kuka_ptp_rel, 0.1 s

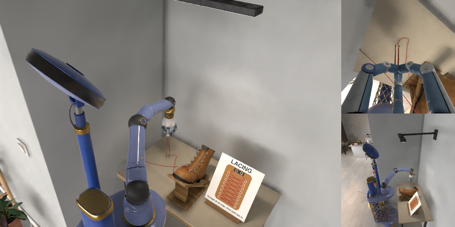R joints -48 57 -50 62 41 77 93, 599 244 1012, 0 -1 -100, 2 -100 1, 0, tips 0 -7 134, 6 4 134, -6 4 135. Torso joints 589. Base. Camera -517 -618 2174, 65 50 -57, 62 -79 2

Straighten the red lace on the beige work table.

; hold
